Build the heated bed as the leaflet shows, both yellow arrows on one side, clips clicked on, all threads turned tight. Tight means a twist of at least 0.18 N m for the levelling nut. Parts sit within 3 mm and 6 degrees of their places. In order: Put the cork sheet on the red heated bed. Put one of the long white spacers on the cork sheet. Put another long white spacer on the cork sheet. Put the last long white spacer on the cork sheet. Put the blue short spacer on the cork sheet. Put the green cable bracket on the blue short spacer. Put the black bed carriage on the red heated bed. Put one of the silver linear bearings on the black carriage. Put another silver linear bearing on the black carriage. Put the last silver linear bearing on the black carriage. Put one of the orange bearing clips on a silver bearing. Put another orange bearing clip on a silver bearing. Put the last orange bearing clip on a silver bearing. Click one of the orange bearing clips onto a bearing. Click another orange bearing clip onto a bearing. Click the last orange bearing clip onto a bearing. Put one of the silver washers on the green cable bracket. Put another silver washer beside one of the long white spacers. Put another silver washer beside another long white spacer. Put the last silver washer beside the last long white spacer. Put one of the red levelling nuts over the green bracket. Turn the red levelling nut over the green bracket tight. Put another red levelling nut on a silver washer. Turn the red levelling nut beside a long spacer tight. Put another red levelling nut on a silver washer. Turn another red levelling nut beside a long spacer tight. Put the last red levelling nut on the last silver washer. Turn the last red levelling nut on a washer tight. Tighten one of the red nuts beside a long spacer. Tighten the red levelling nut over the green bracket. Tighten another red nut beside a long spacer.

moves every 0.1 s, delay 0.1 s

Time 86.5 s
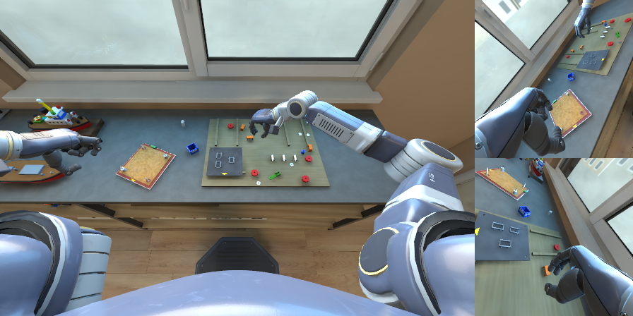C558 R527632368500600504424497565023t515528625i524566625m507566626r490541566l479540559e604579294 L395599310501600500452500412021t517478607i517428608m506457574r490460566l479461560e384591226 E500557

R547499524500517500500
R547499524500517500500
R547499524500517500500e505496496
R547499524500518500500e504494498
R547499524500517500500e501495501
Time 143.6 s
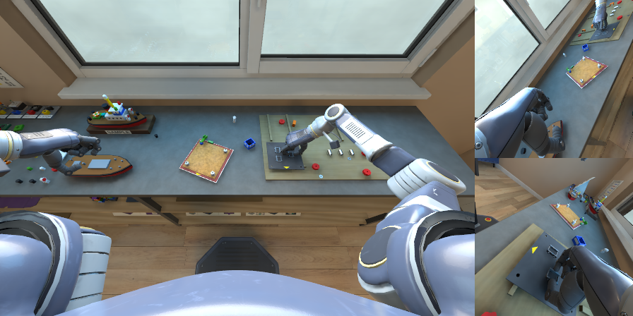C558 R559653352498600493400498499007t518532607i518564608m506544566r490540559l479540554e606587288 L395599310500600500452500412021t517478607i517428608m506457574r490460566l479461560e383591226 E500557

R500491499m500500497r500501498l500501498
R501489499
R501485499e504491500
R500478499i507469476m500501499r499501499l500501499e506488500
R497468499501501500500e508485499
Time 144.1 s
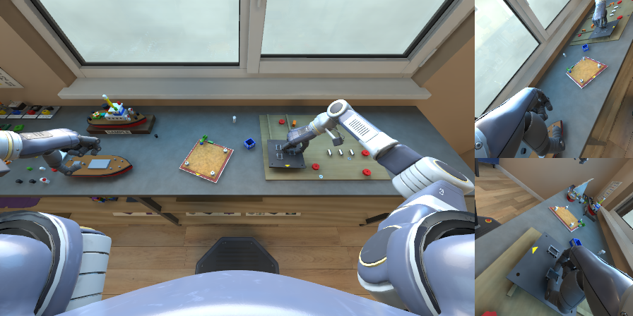C558 R559646352498600493400498499007t518532607i518564608m506544563r490541557l478541552e608584287 L395599310500600500452500412021t517478607i517428608m506457574r490460566l479461560e383591226 E500557

R491459498501503501500e509484498
R479463497500505501500i507469475r500501499l500500499e505487500
R464478496500506500500e499494504
R453490496501506500500e494498509
R449497496501506500500e491501511
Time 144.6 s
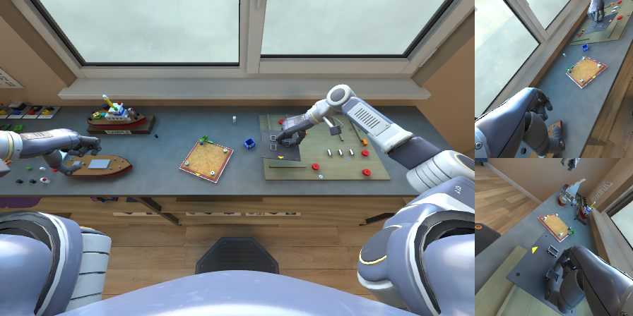C558 R547633351498600494400498507007t518532607i518564608m506545563r490542556l478542551e610579287 L395599310500600500452500412021t517478607i517428608m506457574r490460566l479461560e383591226 E500557

R448498496501506500500e488501514
R449499495501506501500e486500516
R450499495502506501500e485498517
R450499495502506500500e481497520
R449499495501506500500e478495522
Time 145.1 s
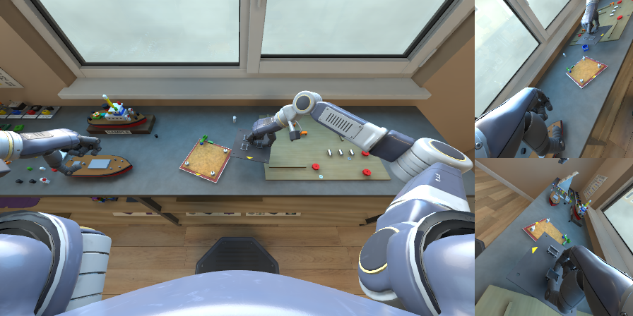C558 R516632349498600497402499519007t518532607i518564608m506545563r490542556l478542551e601577298 L395599310500600500452500412021t517478607i517428608m506457574r490460566l479461560e384591226 E500557

R449498495501506501500e474495523
R449499495501506501500e473494522
R450499495502506500500
R450499495502506500500
R450499495501506501500e462494520
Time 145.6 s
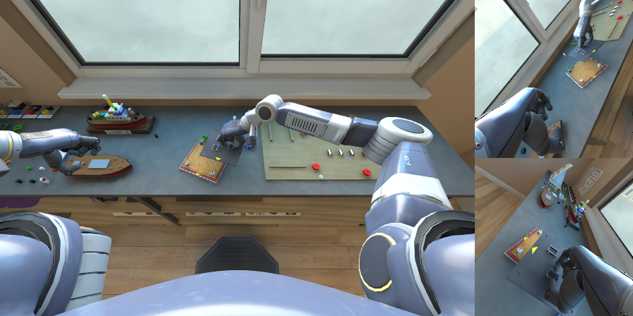C558 R488632347498600499405499530007t518532607i518564608m506545563r490542556l478542551e585574310 L395599310500600500452500412021t517478607i517428608m506457574r490460566l479461560e384591226 E500557

R456506496501506501500e464496516
R468517497501506500500
R482522497501505500500
R494519498
R500513499
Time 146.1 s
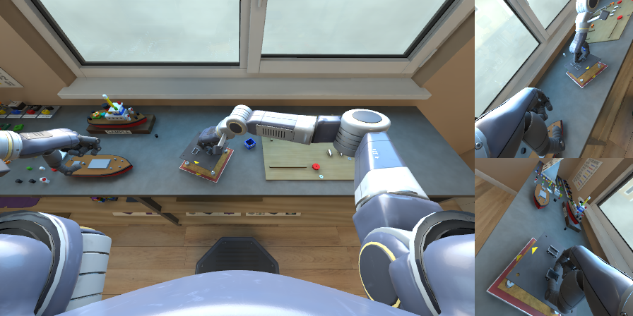C558 R473640346498600500408498538007t518532607i518564608m506545563r490542556l478542551e572575314 L395599310501600500452500412021t517478607i517428608m506457574r490460566l479461560e384591226 E500557

hold
hold
hold
R502504499499498501500
R503510499498496501500
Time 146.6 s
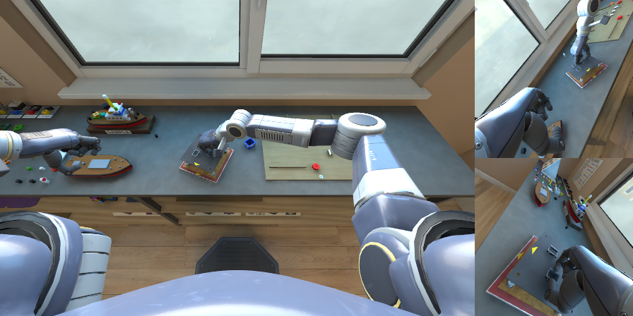C558 R473642346498600500407498538007t518532607i518564608m506545563r490542556l478542551e572577314 L395599310501600500452500412021t517478607i517428608m506457574r490460566l479461560e384591226 E500557

R502508499498497501500
R501501499
hold
hold
R501500499
R502502499
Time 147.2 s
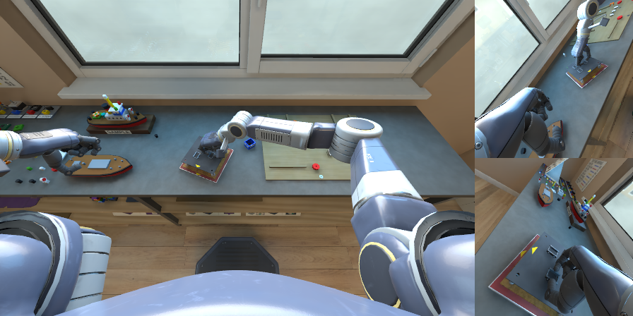C558 R473645346497600498406498535007t518532607i518564608m506545563r490542556l478542551e572579313 L395599310501600500452500412021t517478607i517428608m506457574r490460566l479461560e384591226 E500557

R502503499
R501503499
R501503499
R501503499
R501502499
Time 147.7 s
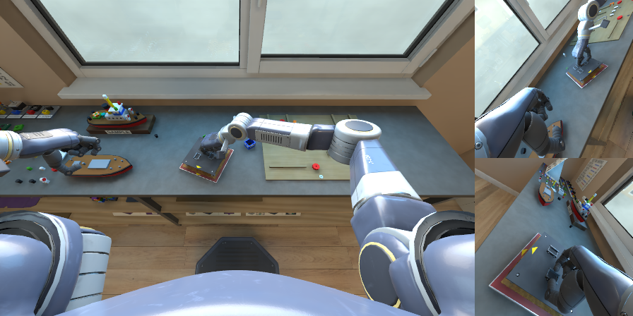C558 R473647346497600498406498535007t518532607i518564608m506545563r490542556l478542551e571581313 L395599310501600500452500412021t517478607i517428608m506457574r490460566l479461560e384591226 E500557

hold
hold
hold
hold
R500501499e498499501
R501503499e497500501
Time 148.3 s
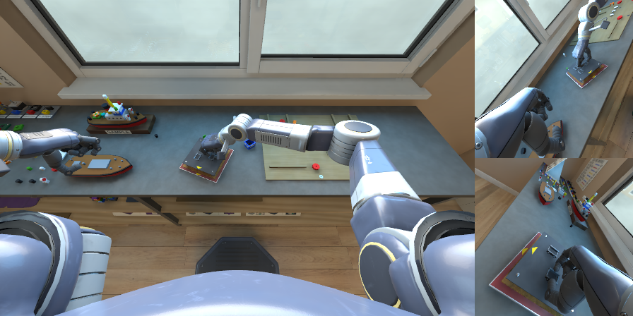C558 R473648346497600498406498535007t518532607i518564608m506545563r490542556l478542551e571581313 L395599310501600500452500412021t517478607i517428608m506457574r490460566l479461560e384591226 E500557

R501502499e498501500
Re499501500
hold
hold
hold
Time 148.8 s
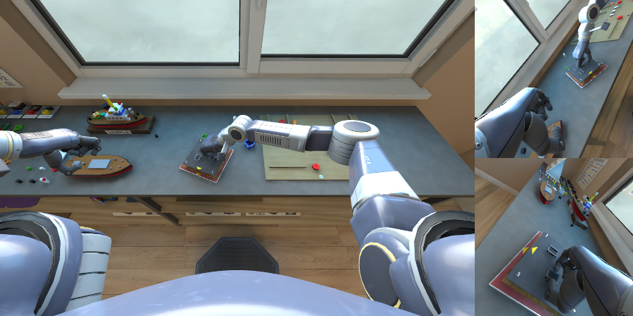C558 R473649346497600498406498535007t518532607i518564608m506545563r490542556l478542551e571581313 L395599310501600500452500412021t517478607i517428608m506457574r490460566l479461560e384591226 E500557

R501499499t502526482i506472480r500501500
Rt500512494i502486494
Rt500499500i500501500r500499500
Rt500498500i500502500r500499500
Rt500497500i500504499
